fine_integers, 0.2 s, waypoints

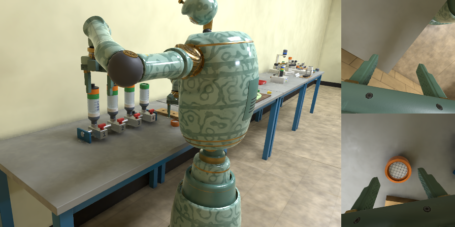R 309 -217 61, 0 -1 -100, 97 24 0, 73. L 323 404 317, 0 0 -100, -98 -21 0, 74. Base. Camera -330 1117 542, 43 -85 -30, -88 -47 5
30871,-21707,6146,19291,24768,-85,7323,32284,40399,31733,24459,-19695,-53,7386,0,0,0

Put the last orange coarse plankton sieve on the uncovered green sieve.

30863,-21530,3527,19291,24769,-88,7323,32290,40409,31725,24477,-19700,-7,7386,7,-5,2
